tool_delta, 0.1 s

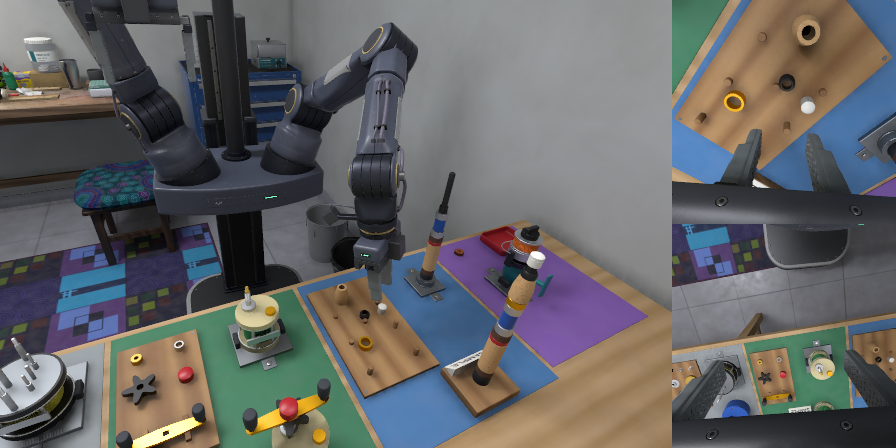R -290 141 622, 0 100 0, 93 0 36, 110. L 113 478 508, 17 98 -9, 47 1 88, 41. Base. Camera 583, 3 56 83, 100 -6 0

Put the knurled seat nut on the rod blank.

R500500500 L501460524500513498500 B500500500
